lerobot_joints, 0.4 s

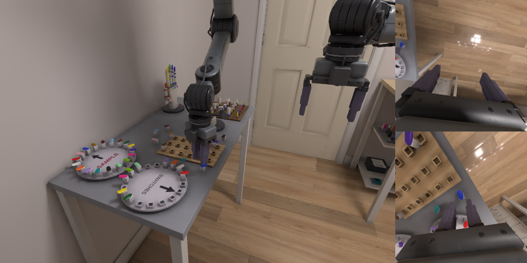R joints -29 2 -6 98 4 -69 26, 230 -222 65, 0 -1 -100, 40 92 -1, 26. L joints -3 32 -66 130 45 -103 25, 201 100 265, 0 0 -100, 0 100 0, 94. Torso joints 742. Base. Camera 772 13 477, -81 -36 -47, -40 92 -2
{"right_j1.pos": -28.5, "right_j2.pos": 2.1, "right_j3.pos": -6.2, "right_j4.pos": 97.7, "right_j5.pos": 4.3, "right_j6.pos": -69.0, "right_j7.pos": 25.8, "right_grip.pos": 28, "left_j1.pos": -3.2, "left_j2.pos": 31.6, "left_j3.pos": -66.0, "left_j4.pos": 129.8, "left_j5.pos": 45.2, "left_j6.pos": -103.2, "left_j7.pos": 24.9, "left_grip.pos": 100, "t1.pos": 741.7, "forward.pos": 0.0, "left.pos": 0.0, "turn_left.pos": 0.0}

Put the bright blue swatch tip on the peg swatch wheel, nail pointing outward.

{"right_j1.pos": -29.5, "right_j2.pos": 2.4, "right_j3.pos": -6.5, "right_j4.pos": 98.1, "right_j5.pos": 2.5, "right_j6.pos": -68.4, "right_j7.pos": 24.3, "right_grip.pos": 28, "left_j1.pos": -3.2, "left_j2.pos": 31.6, "left_j3.pos": -66.0, "left_j4.pos": 129.8, "left_j5.pos": 45.2, "left_j6.pos": -103.1, "left_j7.pos": 25.0, "left_grip.pos": 100, "t1.pos": 741.7, "forward.pos": -0.1, "left.pos": -0.2, "turn_left.pos": 0.0}
